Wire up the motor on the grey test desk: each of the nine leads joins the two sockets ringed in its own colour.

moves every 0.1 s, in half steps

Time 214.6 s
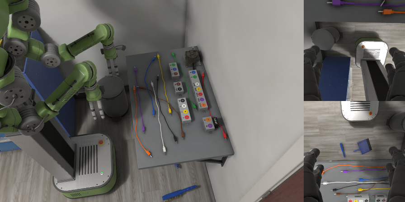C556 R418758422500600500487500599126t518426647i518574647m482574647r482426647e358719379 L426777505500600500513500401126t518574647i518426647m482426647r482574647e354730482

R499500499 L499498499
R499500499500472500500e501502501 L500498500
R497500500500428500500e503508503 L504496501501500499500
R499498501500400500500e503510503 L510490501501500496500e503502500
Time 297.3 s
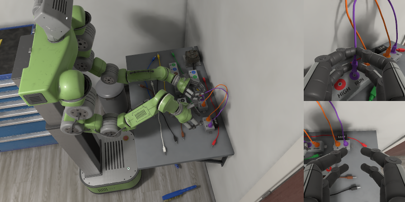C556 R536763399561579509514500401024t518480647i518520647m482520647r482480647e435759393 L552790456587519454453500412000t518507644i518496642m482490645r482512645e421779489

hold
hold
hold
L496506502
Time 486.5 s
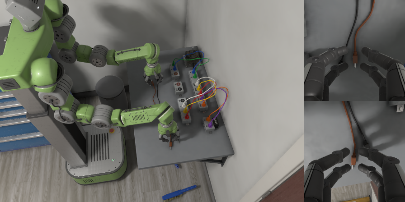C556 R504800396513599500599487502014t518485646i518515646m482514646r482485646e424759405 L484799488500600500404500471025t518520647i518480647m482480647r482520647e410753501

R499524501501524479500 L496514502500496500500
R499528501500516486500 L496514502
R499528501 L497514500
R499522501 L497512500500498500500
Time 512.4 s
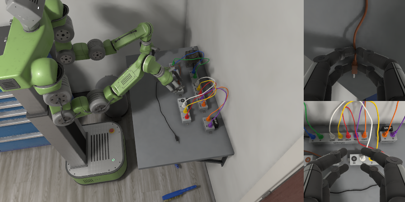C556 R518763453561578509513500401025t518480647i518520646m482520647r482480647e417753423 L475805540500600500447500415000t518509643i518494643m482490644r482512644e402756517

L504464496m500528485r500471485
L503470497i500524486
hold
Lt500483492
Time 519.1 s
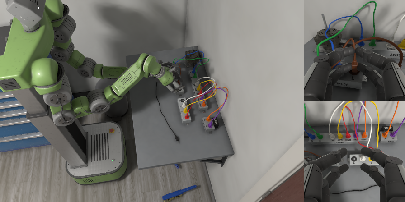C556 R518763453561579509513500401025t518480647i518520646m482520647r482480647e417753423 L518794505592527527527504404000t519509644i518493644m482490645r482512646e384781505

hold
hold
R496502493497492503500 L496498499m500530482r500469482
R497506483493484504500 Lt500488494i500519490m500522488r500477488
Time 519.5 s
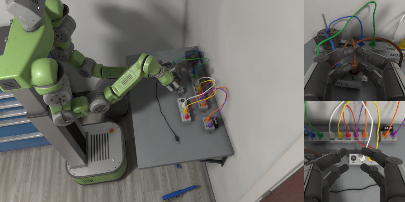C556 R518763452560579510517499402025t518480647i518520646m482520647r482480647e417752423 L518794505592527527527504404000t519509644i518493644m482490645r482512646e384781505

R498510473490476505500 Lt500500499i500502499m500506497r500493497
R495516468487468507500 Lt500508502i500490502m500494501r500505501
R495518465486466509500 Lt500509502i500488503m500492501r500506501
R496516463486466509500 Lt500509503i500487503m500492501r500506501
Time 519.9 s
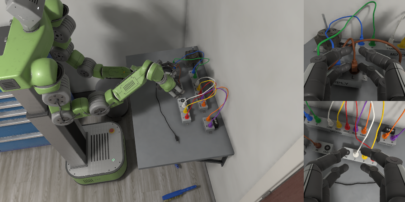C556 R517767445553584515540492409025t518480647i518520646m482520647r482480647e418752419 L517794505592527527527504404016t519516646i518485646m482484646r482516647e384781505

R498516465487466507500 L493496499t500504501i500494501m500495501
R498516465487466507500 L487490499t500501500m500499500r500501500
R495516465486466509500 L476478494
R493516466486466509500 L466466490501500501500t500501500i500498500m500499500r500502500
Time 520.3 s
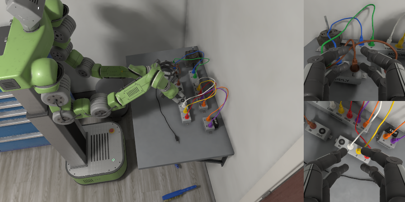C556 R516771438543588519563486423025t518480647i518520646m482520647r482480647e421751416 L514791504592528527527505404022t519519647i518481647m482481647r482519647e382780505

R493514466486466509500 L463458490504506504500
R493516463486466509500 L467456494507514510500i500499500
R495516465486464509500 L477466498512520517500t500501500
R493516466486466509500 L489474498515524519500
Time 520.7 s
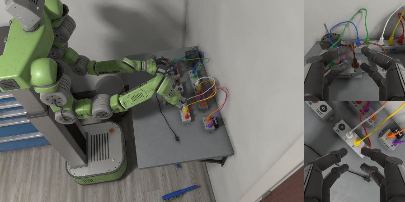C556 R515775430531593520582484444025t518480647i518520646m482520647r482480647e425749413 L508783503592535519515514402024t519520647i518480647m482480647r482521647e376777507

R495518465486466509500 L494478497515528522500
R495518465486466509500 L494478497515528522500
R492516465487466507500 L493478499516528521500
R492516465487466507500 L493478499516528521500
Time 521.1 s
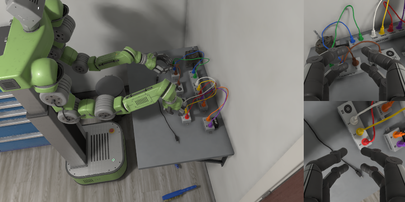C556 R514779422520596517594486469025t518480647i518520646m482520647r482480647e429747411 L507779502588548505491526404025t519520647i518480647m482480647r482521647e378773507

R492518465486466509500 L493478499515528522500
R492520465486466509500 L496478499515528522500
R492520465486466509500 L496480502515528522500
R492520465486466509500 L493480502513528521500
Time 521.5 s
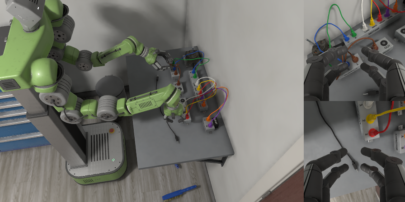C556 R512784414510599511599490496025t518480647i518520646m482520647r482480647e432746409 L506775501579562493467533412025t519520647i518480647m482480647r482521647e384768507

R492520465486466509500 L487486499515528522500
R490522466486466509500 L483490498515528522500
R492524468485466508500 L481498496515528522500
R493526469486468506500 L480506498515526522500
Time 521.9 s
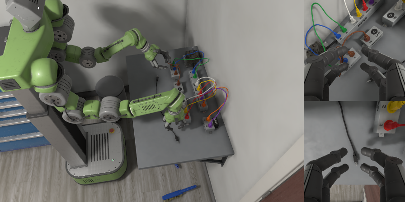C556 R511789406502600502597498522025t518480647i518520646m482520647r482480647e435747408 L502775501565575486444535425025t519520647i518480647m482480647r482521647e391762508

R494532475493478504500 L483510498515526522500
R494536483496490502500 L484512496515528522500
R497524492 L484514496516528521500
L484516496516528521500
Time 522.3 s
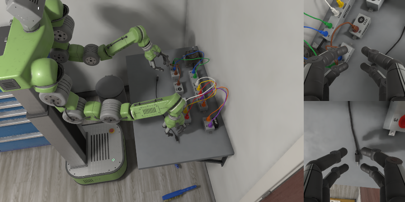C556 R510795403500600500596500530025t518480647i518520646m482520647r482480647e435751407 L498779500549586484425532443025t519520647i518480647m482480647r482521647e397758508

L486514498515528522500
R497498503 L486514498515528522500
L486516495515526522500
L486518495515526522500
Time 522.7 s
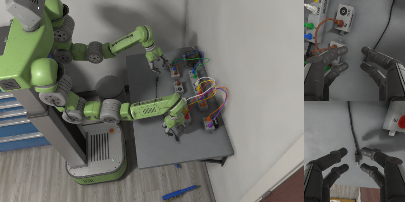C556 R510795403500600500596500529025t518480647i518520646m482520647r482480647e435751407 L495782499531594486410524464025t519520647i518480647m482480647r482521647e403753508

L486518498515528522500
L486518498516528521500
L487518496516526521500
L487520496515526522500
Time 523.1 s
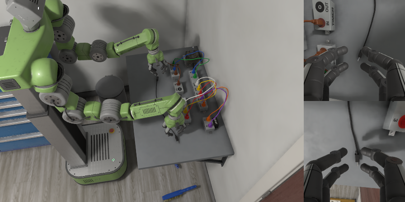C556 R510795403500600500596500529025t518480647i518520646m482520647r482480647e435751407 L492787498513599493402512485025t519520647i518480647m482480647r482521647e410749506

L489520498513528521500
L489522498515526519500
L490530499510518512500
L493538499
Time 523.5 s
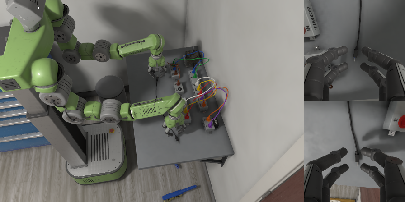C556 R510795403500600500596500529025t518480647i518520646m482520647r482480647e435751407 L490793498500600500400500502025t519520647i518480647m482480647r482521647e415747504

L494526500501502501500
L496508502500500500500
hold
hold
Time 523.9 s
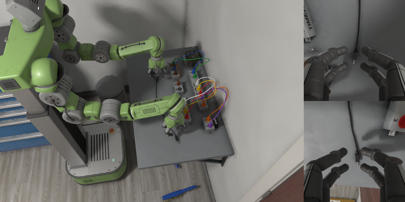C556 R510795403500600500596500529025t518480647i518520646m482520647r482480647e435751407 L490796498500600500400500502025t519520647i518480647m482480647r482521647e414749504

R504526501501498501500 L494524497500508500500
R510550501501494501500 L489548495499516499500
R507550501 L490550496499512499500
R501538501t500503500i500498500m500497500r500503500 L496538499500506500500t500497500i500503500m500503500r500497500
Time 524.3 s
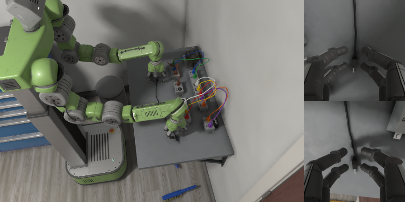C556 R512805403499600500595501532025t518480647i518520646m482520647r482480647e436755407 L489804497500600500400500510025t519520647i518480647m482480647r482521647e412753504

R497528500t500503499i500496499m500496499r500504499 L497528500t500497499i500504499m500505499r500495499
R497518500t500508497i500489496m500489496r500511496 L496520502t500492497i500511496m500511496r500488496
R497510500t500502500i500499500m500498500r500502500 Lt500498499i500502499m500502499r500497499
Rt500504499i500495499m500494499r500505499 L499502501t500501501i500498501m500497501r500502501
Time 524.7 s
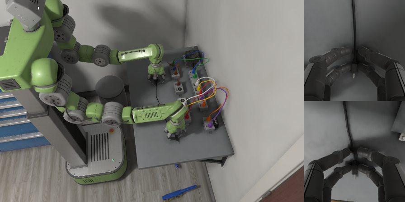C556 R512808403500600500595500532013t518486645i518514645m482514645r482486645e436757407 L488808497500600500401500511013t519515645i518486645m482486645r482514645e412756504

Rt500497502i500504502m500504502r500496502
Rt500499501i500501501m500501501r500499501 Lt500500501i500500501m500500501r500500501
Rt500502501i500499501m500503501r500497501 Lt500496501i500503501m500503501r500497501
Rt500503501i500497501 Lr500496500
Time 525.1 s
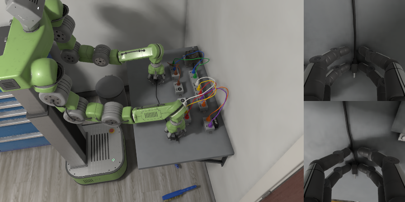C556 R512808403500600500595500532012t518486646i518514646m482515646r482485646e436757407 L489808497500600500401500511014t519514647i518485647m482485647r482514647e412756504

Rt500504501 L497502500t500495500i500504500m500505500r500495500
Rt500505500i500496500 Lt500494500i500505500m500506500r500495500
Rt500506500i500495500 Lt500494500i500505500m500501500r500500499
Rt500506500i500495500 Lt500494500i500505500r500500499
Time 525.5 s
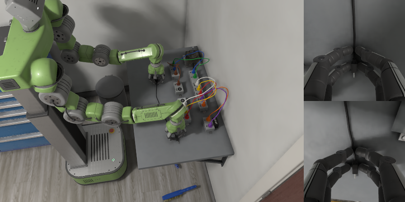C556 R512808403500600500595500532003t518491647i518510647m482516646r482484646e436757407 L489808497500600500401500511002t519507647i518490647m482487647r482513647e412756504

Rt500505500i500495500 Li500505500m500500499
Rt500506500i500495500 Lt500494500i500506500
Rt500507499i500494499 Lt500494499i500506499
Rt500507499i500493499 L497504500500500500500i500507499
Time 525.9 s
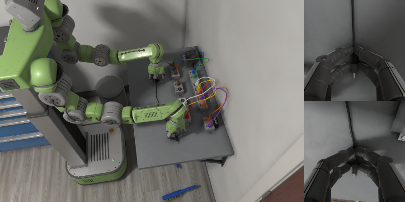C556 R512807403500600500595500532000t518494648i518508648m482516646r482484646e436757407 L488807497500600500401500511000t519505648i518491648m482486647r482513646e412755504

Rt500504498i500496498 Lt500496498i500505498m500502500
Rt500513494i500483492m500487496r500513496 Lt500488494i500517492m500514495r500487495
Rt500522488i500471483m500475488r500525488 Lt500479488i500529483m500526487r500475487
R497504503t500527483i500464476m500469482r500531482 L497504500t500473483i500536476m500533480r500468481
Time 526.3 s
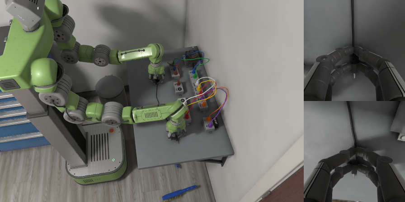C556 R512808403500600501595500532000t518496647i518507647m482511645r482489645e436757407 L489807497501600500401501510000t519504648i518492648m482489646r482511646e412756504

R496498502t500525484m500471483r500529483 L497498500t500474484
R494490503r500528484 L496488499m500531481
R496476504m500472484 L497476497
R496464504 L496466496
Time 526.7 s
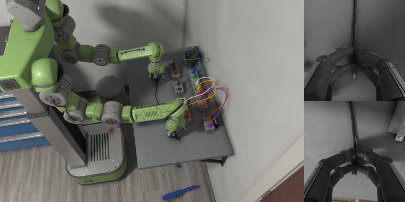C556 R512805404500600500595500532000t518497647i518507647m482511645r482489644e436756407 L489804497500600500401500510000t518504647i518492647m482489646r482511645e412754504

R496464504 L496464496m500531482
R496468504 L497468494
R497480503 L499480499
R497492503
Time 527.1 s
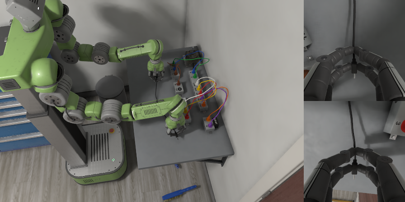C556 R511800404500600500595500532000t518497647i518507647m482511645r482489644e436753408 L488799496500600500401500511000t518504647i518492647m482489646r482511645e412751503

hold
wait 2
L497498500
R497496500
hold
